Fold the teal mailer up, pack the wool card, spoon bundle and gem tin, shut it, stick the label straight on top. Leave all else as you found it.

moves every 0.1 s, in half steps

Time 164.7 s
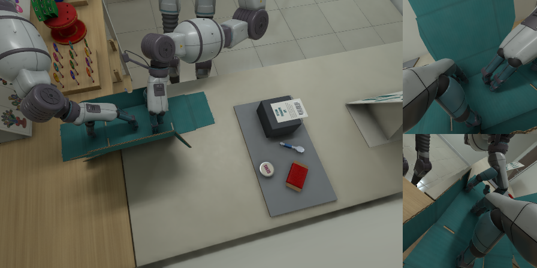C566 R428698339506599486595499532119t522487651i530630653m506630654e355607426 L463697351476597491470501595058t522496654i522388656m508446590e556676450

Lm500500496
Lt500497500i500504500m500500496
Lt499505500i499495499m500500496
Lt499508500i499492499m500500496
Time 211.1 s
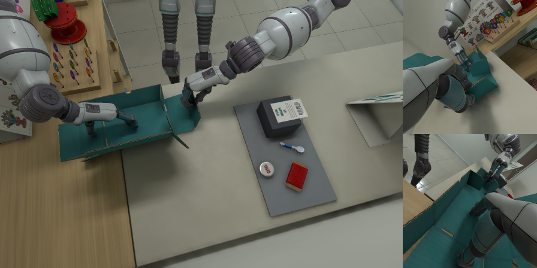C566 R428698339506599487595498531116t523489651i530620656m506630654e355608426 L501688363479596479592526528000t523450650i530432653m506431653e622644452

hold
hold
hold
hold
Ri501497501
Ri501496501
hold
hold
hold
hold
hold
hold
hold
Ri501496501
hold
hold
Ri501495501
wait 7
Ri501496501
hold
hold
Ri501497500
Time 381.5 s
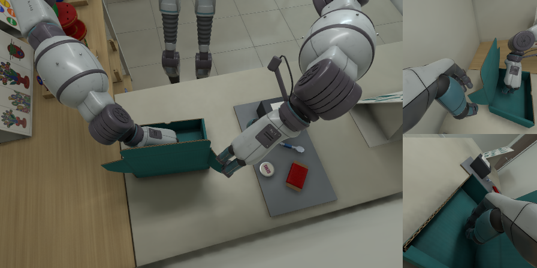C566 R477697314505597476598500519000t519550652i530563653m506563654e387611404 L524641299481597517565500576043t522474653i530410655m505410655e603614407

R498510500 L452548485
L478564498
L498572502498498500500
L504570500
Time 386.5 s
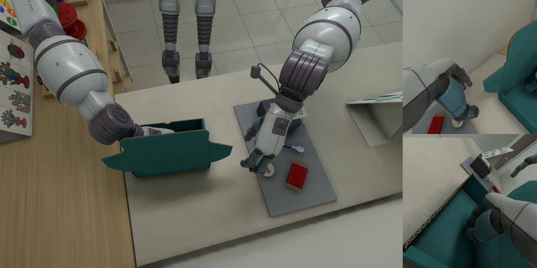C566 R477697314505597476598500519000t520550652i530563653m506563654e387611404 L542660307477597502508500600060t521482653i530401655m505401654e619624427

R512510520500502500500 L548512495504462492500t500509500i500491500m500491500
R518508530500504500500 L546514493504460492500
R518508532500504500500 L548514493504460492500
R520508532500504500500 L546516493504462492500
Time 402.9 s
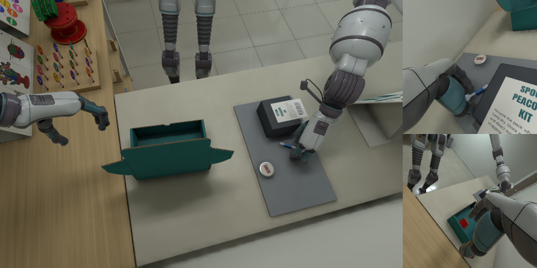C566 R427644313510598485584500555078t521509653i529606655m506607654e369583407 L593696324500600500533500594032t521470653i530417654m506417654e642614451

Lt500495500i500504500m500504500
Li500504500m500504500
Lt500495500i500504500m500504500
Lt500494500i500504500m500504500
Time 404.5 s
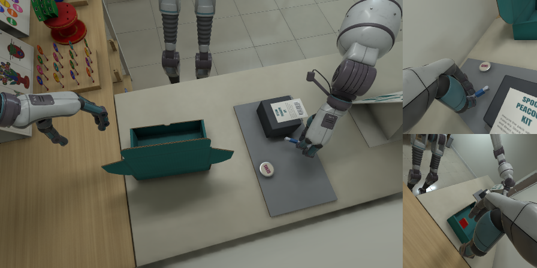C566 R427644313510598485584500555078t521509653i529606655m506607654e369583407 L593682323500600499533500594006t522459653i530434654m506429655e644610452

L500416502i499505498
L500444500t499490497m501507497
hold
Li500504498
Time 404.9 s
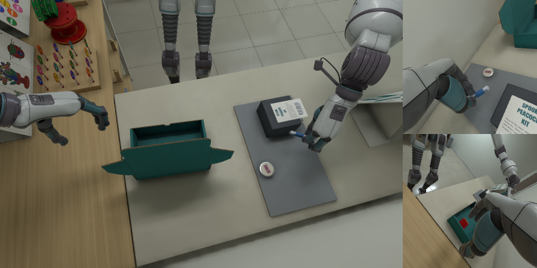C566 R427644313510598486584500555078t521509653i529606655m506607654e369583407 L593673324500600500533500594006t523459653i529434654m506429655e646606452

Lt498491497m500506497
hold
Lt498491498i500503499
L500498500
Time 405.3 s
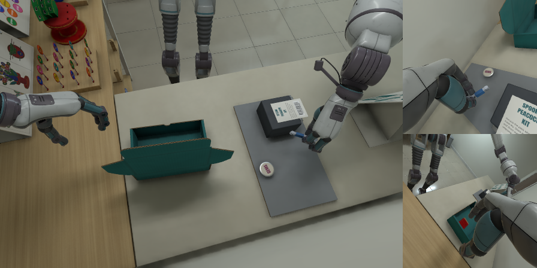C566 R427644313510598485584500555078t521509653i529606655m506607654e369583407 L593673324500600500533500594006t522459653i529434653m506430654e646606452

hold
hold
hold
L456496509500510500500
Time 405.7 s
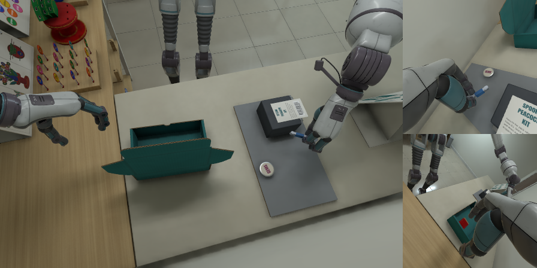C566 R427644313510598485584500555078t521509653i529606655m506607654e369583407 L593673324500600500534500594006t522459653i529434654m506429654e646606452

L412492517500522500500e488506482
L386494520500528500500t497490497i500504499e480512472
L388498521500528500500e478516470
L386502522500528500500t497491497e474522468
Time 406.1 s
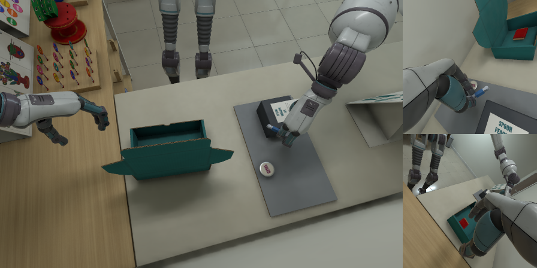C566 R427644313510598486584500555078t521509653i529606655m506607654e369583407 L571672327500600500551500586006t522459653i530434654m505429654e643608447

L390500521500528500500e470522466
L390498521500528502500m501507497e466522464
L390500521502526502500t498490497i500504498e463522462
L388504519502526500500
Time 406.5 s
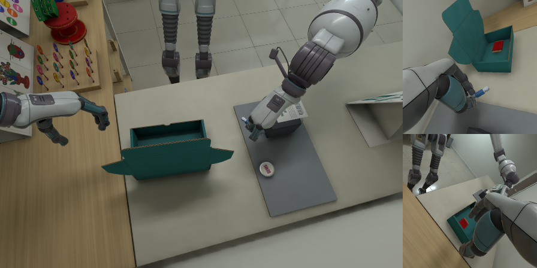C566 R427644313510598486584500555078t521509653i529606655m506607654e369583407 L548672331500600500566500575006t522459653i530435654m506429654e637612440

L388498510500528500500
L388498502500528500500
L388502497500528500500
L388500488500528502500
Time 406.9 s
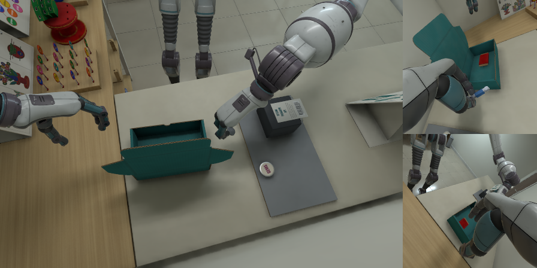C566 R427644313510598486584500555078t521509653i529606655m506607654e369583407 L525672331500600499580500560006t522459653i530435653m506429654e626618429

L390498481500528502500e425514435
L392500471500528500500e417508431
L394500463500526500500t497488497m500508497
L399508461500526500500t497487496i500505498
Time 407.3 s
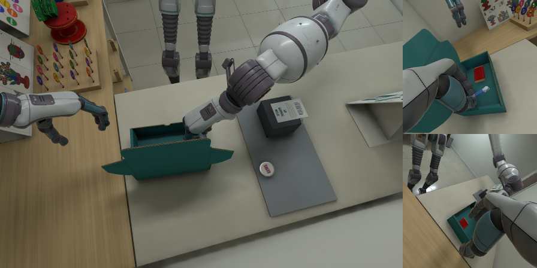C566 R427644313510598485584500555078t521509653i529606655m506607654e369583407 L503672324500600500590500544006t522459653i530435653m506429655e609620415

L405522461500524500500m500508496
L420548469500520500500
L442572477498514500500
L470590488498508500500
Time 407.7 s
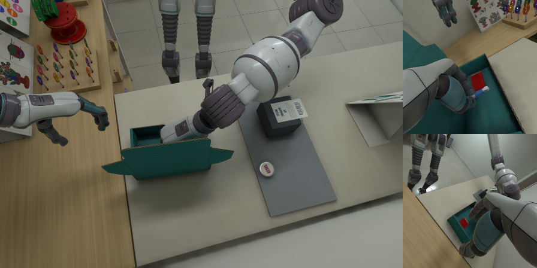C566 R427644313510598486584500555078t521509653i529606655m506607654e369583407 L488683318500600500595500531006t521459653i530435653m505429654e591624406

L490592494e474532508
L502578500
L504552500
L502526502
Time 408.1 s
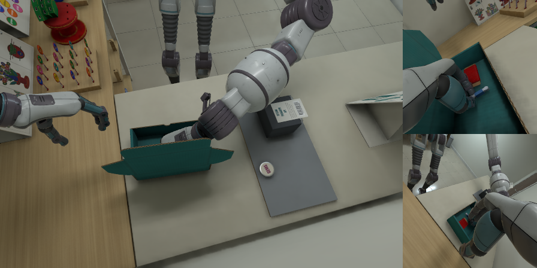C566 R427644313510598485584500555078t521509653i529606655m506607654e369583407 L488697318500600500595500530006t521459653i530435653m505429654e586630407

hold
L500502500
hold
Lt498490497i500503499m501507497
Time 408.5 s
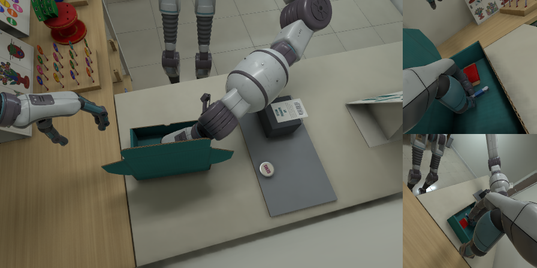C566 R427644313510598485584500555078t521509653i529606655m506607654e369583407 L488698318500600500595500531006t521459653i530435653m505429654e586631407

Lt499497499i500501500m500502499
Lt500501500i500499500m500499500
hold
Lt500501500i500499500m500499500
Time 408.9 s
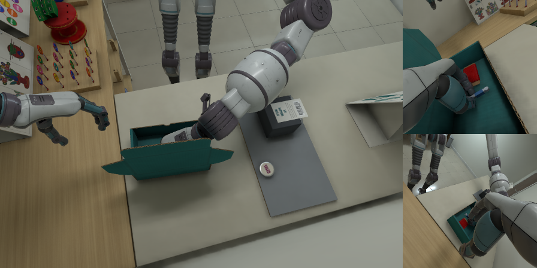C566 R427644313510598485584500555078t521509653i529606655m506607654e369583407 L488697318500600500595500531009t521460653i530433654m505428655e586631407

Lt500501500i500499500
Lt500503500i500497500m500497500
L500500500t500507499i500491500m500492499
Lt500509500i500489501m500492500
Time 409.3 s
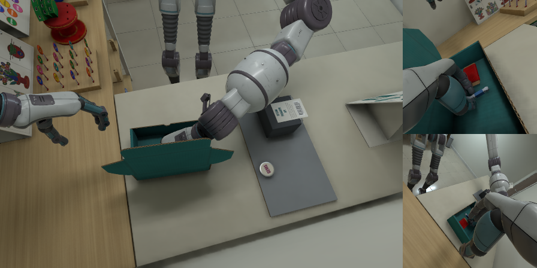C566 R427644313510598485584500555078t521509653i529606655m506607654e369583407 L488698318500600500595500531019t521464653i530428654m505422654e586631407

Lt500507500i500490501
Lt500501500
Lt500497500m501500500
L500496500t500496500
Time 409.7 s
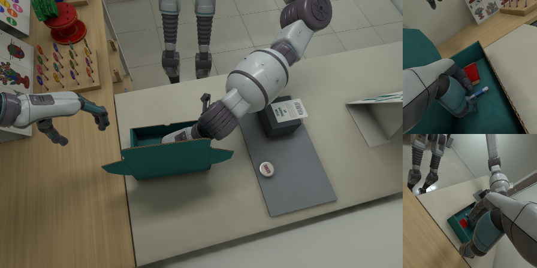C566 R427644313510598485584500555078t521509653i529606655m506607654e369583407 L488697318500600500595500531026t521467653i530420655m506419655e586631407

L500476500
L500448500
L500416500
L504400504500498500500t500502500i500497500m500498500
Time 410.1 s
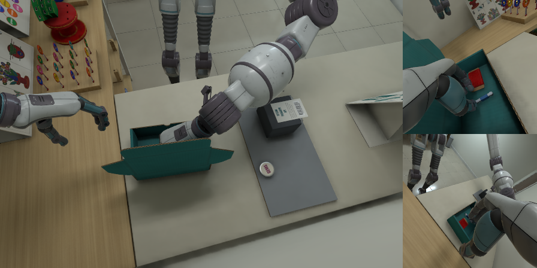C566 R427644313510598485584500555078t521509653i529606655m506607654e369583407 L488685318500600500595500531025t521465653i530420655m506419655e588627406

L530404512500490500500t500506500i500494500m500494500e552460503
L562422525500480500500t500509500i500491500m500491500e580464521
L590456535502470500500t500511500i500490500m500490500e599478545
L601484541502466502500t500511500i500489500m500489500e603492561
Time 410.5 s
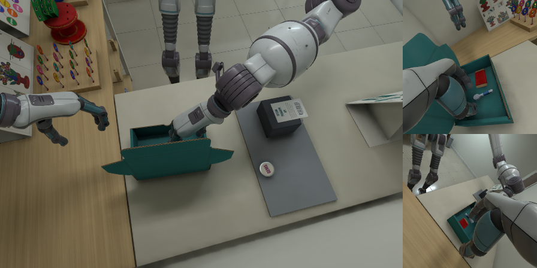C566 R427644313510598486584500555078t521509653i529606655m506607654e369583407 L501672323500600499589500546045t521475653i530409655m506409655e602620411

L607500543502464502500t500511500i500489500m500489500
L605502539502464500500t500511500i500489500m500489500
L602500519502462500500t500509500i500491500m500492500
L600500497500462500500
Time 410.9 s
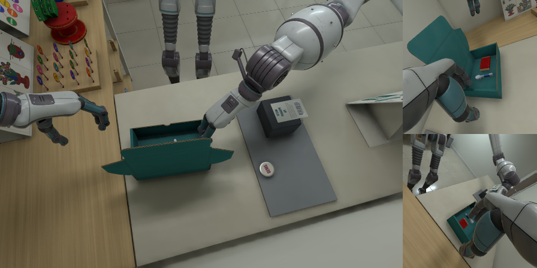C566 R427644313510598485584500555078t521509653i529606655m506607654e369583407 L522672330500600500574501567070t521487653i530396655m506397655e621619425

L600502479500462500500
L598502467500462500500
L593502451502462500500e522484516
L589500435500462498500e510486502
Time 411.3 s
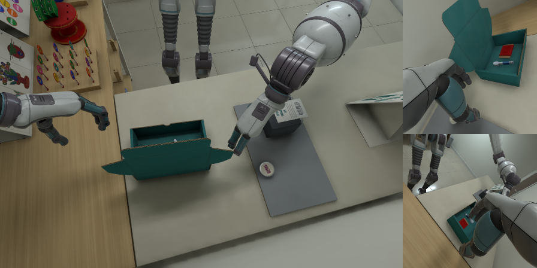C566 R427644313510598485584500555078t521509653i529606655m506607654e369583407 L542672322499600500553500585072t521489653i530395655m506396655e629617432

L587498427500464498500e500490494
L585504427500464498500e496498492
L583516427500464500500e490502490
L575530435498468500500
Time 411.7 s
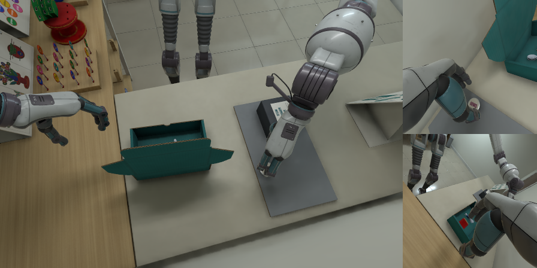C566 R427644313510598485584500555078t521509653i529606655m506607654e369583407 L560674308499600501530500595072t521489653i530395655m506396655e628616431

L549526459498480498500
hold
L500500498498498498500
hold
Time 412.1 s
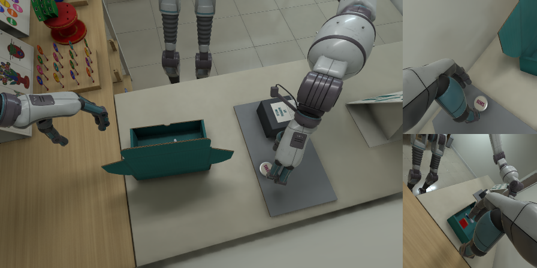C566 R427644313510598485584500555078t521509653i529606655m506607654e369583407 L564676305500600500524500597072t521489653i530395655m506396655e627617430

hold
L502542498
L502580496
L502594498
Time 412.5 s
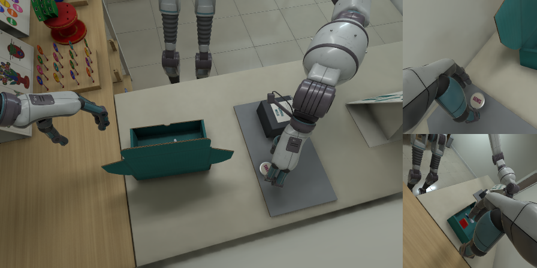C566 R427644313510598486584500555078t521509653i529606655m506607654e369583407 L564686304500600500524500597073t521489653i530395655m506396655e625620430

L500570496
L502552498
L500546502
L500528502
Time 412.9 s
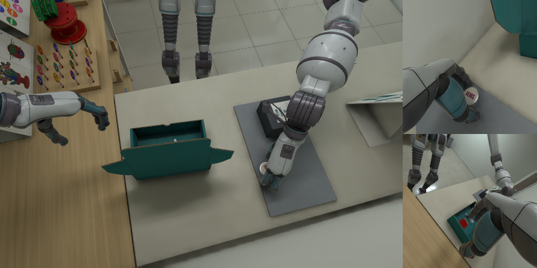C566 R427644313510598485584500555078t521509653i529606655m506607654e369583407 L565696304500600500524500597073t521489653i530395655m506396654e622625430

hold
L500508500
Lm500499500
hold
hold
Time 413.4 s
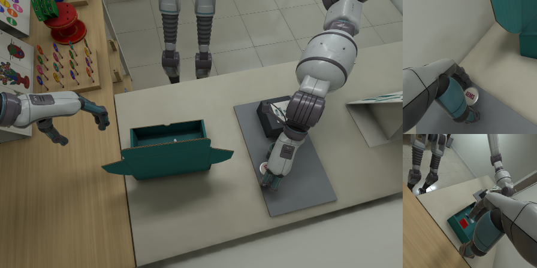C566 R427644313510598485584500555078t521509653i529606655m506607654e369583407 L565696304500600500524500597073t521489653i530395655m506396654e622625430

R500498498 Lm499498500
Lm499498501
R500498496 Lt501499501
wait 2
Lt501499500
Lt501497500i500504500m500503500
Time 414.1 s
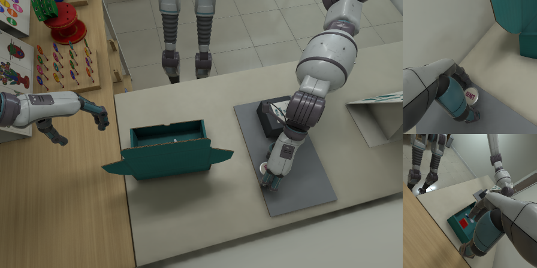C566 R427644313510598485584500555078t521509653i529606655m506607654e369583407 L565696304500600500524500597073t521489654i530395655m505396655e622625430

L500504500t500494500i500507500m500507500
L500502500t500491500i500510500m500510500
Lt500489500i500511500m500512500
Lt500490500i500511500m500512500
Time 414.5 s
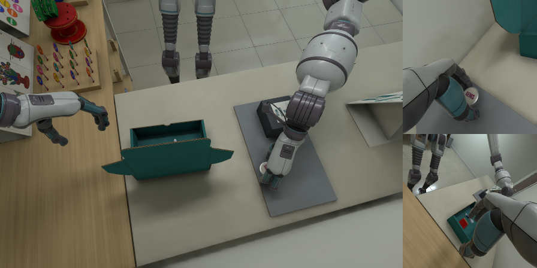C566 R427644313510598485584500555078t521509653i529606655m506607654e369583407 L565696304500600500524500597057t521484654i530407655m505407655e622625430

R500500500 Lt500490500i500511500m500511500
Lt500490500i500505500m500505500
Lt500489499i500504500m500504500
Lt501497499m500501499
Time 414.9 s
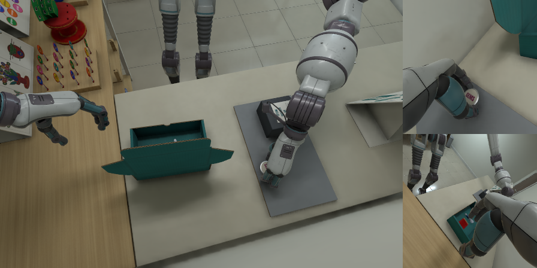C566 R427644313510598485584500555078t521509653i529606655m506607654e369583407 L565696304500600500524500597044t521479654i530413655m505415655e622625430

Lt501493498i500507498m500502499
Lt502488498i500510498m500504499
Lt502486498
Lt502484498i499511498m501505499
Li499512498
hold
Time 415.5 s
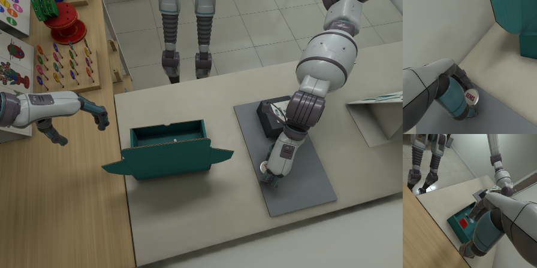C566 R427644313510598485584500555078t521509653i529606655m506607654e369583407 L565696304500600500524500597042t521479653i530415655m506417654e622625430

R500502500 Lt502484498m500504499
hold
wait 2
L502470502e512482498
L500434502e520468496
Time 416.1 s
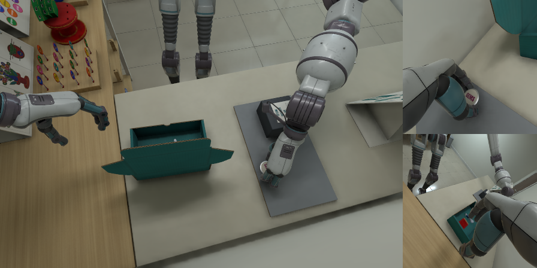C566 R427644313510598485584500555078t521509653i529606655m506607654e369583407 L565695304500600500524500597042t521479653i530415655m506417654e623624430

L496402502e522460496
L486400514502498500500e518464498
L464416534502494500500e516476502
L437444555502492500500
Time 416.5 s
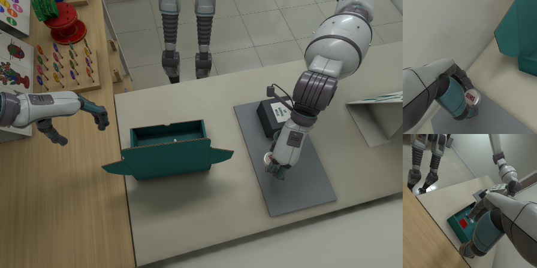C566 R427644313510598485584500555078t521509653i529606655m506607654e369583407 L561675307500600499522501598042t521479653i530415655m506417654e627617431

L419476569502490500500
L413490571500490500500
L409500575500490500500
L409502573502488500500
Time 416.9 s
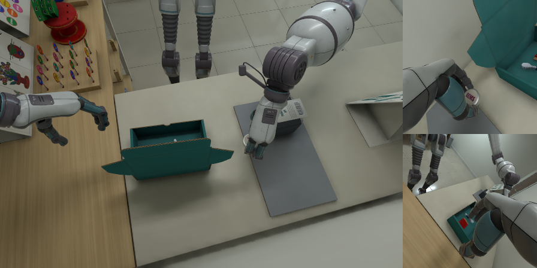C566 R427644313510598485584500555078t521509653i529606655m506607654e369583407 L544672321500600499515501599042t521479653i530415655m506417654e626621432

L405502561502488500500e466528484
L397500545502488500500e450528467
L392500521502488500500e431532455
L388504498502488498500e413534447
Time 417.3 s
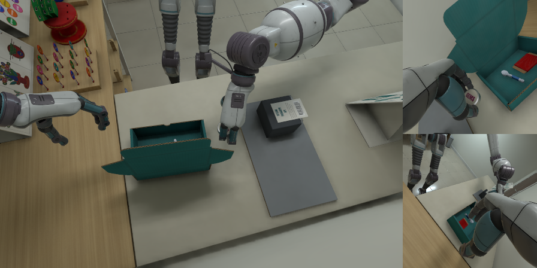C566 R427644313510598485584500555078t521509653i529606655m506607654e369583407 L524672330499600499506501600042t521479653i530415655m506417654e617627427

L392510477500490498500e403530443
L398520467500490500500e403528447
L418548467500492500500
L438570471500494500500
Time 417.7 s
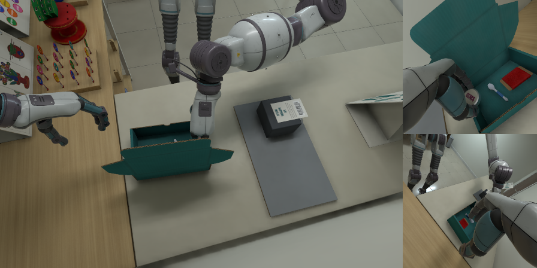C566 R427644313510598486584500555078t521509653i529606655m506607654e369583407 L504676324500600500498500600042t521479653i530415655m506417654e598633416

L468592486
L490598496498498500500e478534516
L502582500e494524518
L504556500
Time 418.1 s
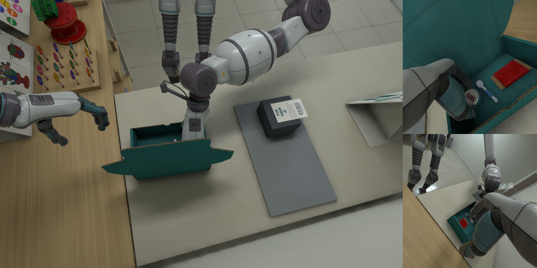C566 R427644313510598485584500555078t521509653i529606655m506607654e369583407 L499694322500600500497500600042t521479653i530415655m506417654e592640418

L502528500
hold
L500506502
hold
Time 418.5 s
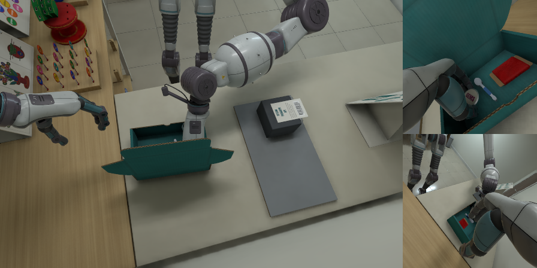C566 R427644313510598485584500555078t521509653i529606655m506607654e369583407 L500697321500600499497501600042t521479653i530415655m506417654e591641419

Lt502488499i500509498m500503499
Lt501496500i500503500m500501500
Lt500501500i500499500m500499500
hold
Li500499500m500499500
Lt500501500i500498500m500499500
Lt500503500i500496500m500496500
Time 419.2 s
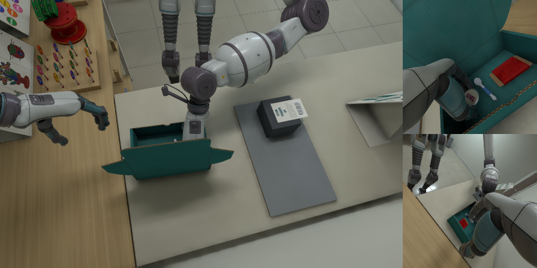C566 R427644313510598485584500555078t521509653i529606655m506607654e369583407 L499697322500600499497501600045t521481653i530414655m506416654e591641419

Lt500505500i500491500m500491500
Lt501505500i500488500m500490500
Li500489499
L502500500i500492499
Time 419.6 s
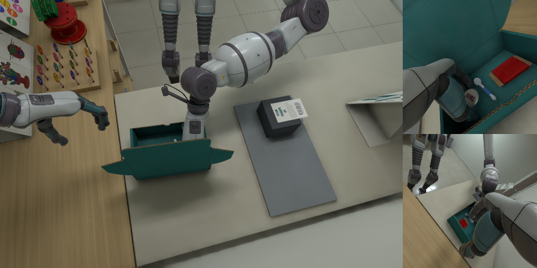C566 R427644313510598485584500555078t521509653i529606655m506607654e369583407 L499698322500600499497501600058t521484653i530404655m506407654e591641419

L502480500t501502500
L502450500t500497500i500499500m500499500
L500414498t500491500i500504501m500501500
L500400502500504500500t500489499i500506500m500502499e514462476
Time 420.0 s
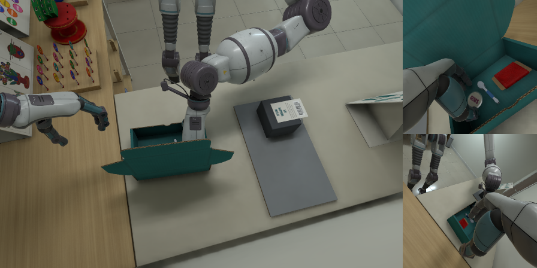C566 R427644313510598485584500555078t521509653i529606655m506607654e369583407 L500688322500600499497501600058t521482653i530401654m506405654e593639417

R500502502 L502416502500516498500t500496500i500502500m500499500e524460482
L506448504498530498500t500507500i500494500m500492500e534464492
L508468504498538498500t500514501i500489501m500487501
L510472504498540498500t500512500i500491500
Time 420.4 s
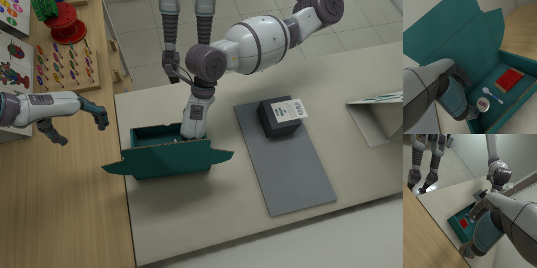C566 R427644313510598485584500555078t521509653i529606655m506607654e369583407 L500676322501600498514502599064t521484653i530398655m506399654e599631415

L508468504498540500500
L508470506498540500500
L508472506498540500500
L508472504496542500500
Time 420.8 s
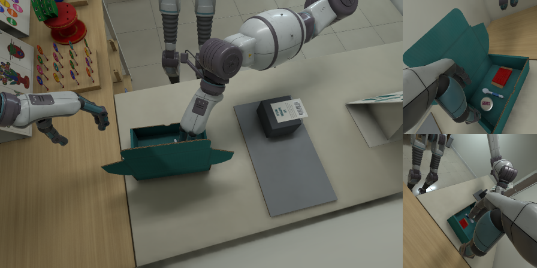C566 R427644313510598485584500555078t521509653i529606655m506607654e369583407 L502669323502600495541504591076t521490653i530394654m506394655e606626416

L508470504496542500500
L508472506498540500500
L508470506498540498500e524462496
L508472504498540498500
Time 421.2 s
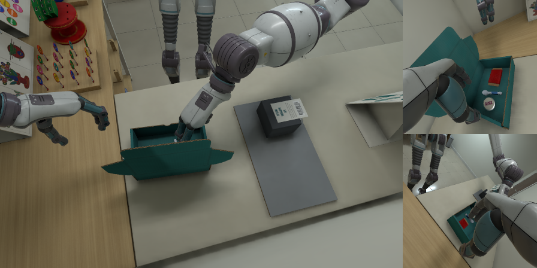C566 R427644313510598485584500555078t521509653i529606655m506607654e369583407 L503663324502600492566505575076t521490653i530394654m506394655e611619416

L508470504498542500500
L512472504498540500500
L514472502498540500500
L514472502498540498500
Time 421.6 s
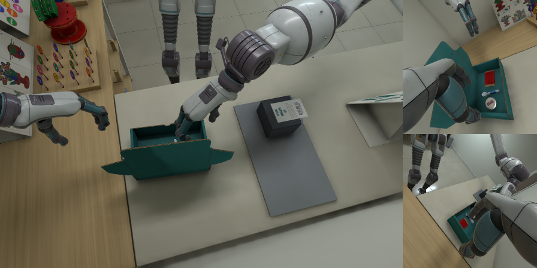C566 R427644313510598485584500555078t521509653i529606655m506607654e369583407 L505657325500599489584506553076t521490653i530394654m506394655e614613415

L514474502498542498500
L516474500498540498500
L516474500498540500500
L518476498498540498500
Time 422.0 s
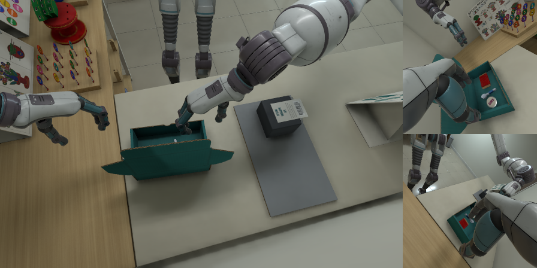C566 R427644313510598485584500555078t521509653i529606655m506607654e369583407 L508652326498599487596505527076t521490653i530394654m506394655e615610414

L520478498498540498500
L522478498498540498500
L524478498498540498500e490482484
L522480496498542498500
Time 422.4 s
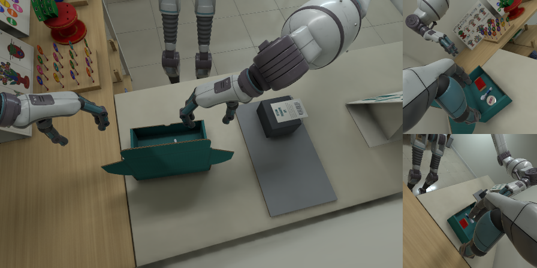C566 R427644313510598485584500555078t521509653i529606655m506607654e369583407 L512647325495599486600504499076t521490653i530394654m506394655e614608412

L522480496498542496500
L522482496498540496500
L524480496498540496500
L524482496498540498500
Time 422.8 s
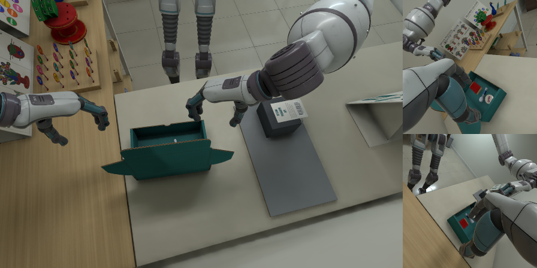C566 R427644313510598485584500555078t521509653i529606655m506607654e369583407 L517643325493599485595502470076t521490653i530394654m506394655e610605408

L524480496496540498500
L522482496498538496500
L514488498500524496500
hold
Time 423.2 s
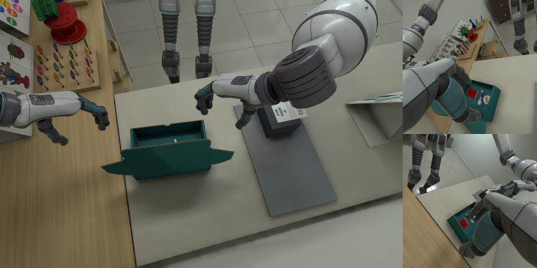C566 R427644313510598485584500555078t521509653i529606655m506607654e369583407 L521639324490598485585501448076t521490653i530394654m506394655e607602405

L502502500500502498500
hold
hold
L500502500 B501500500
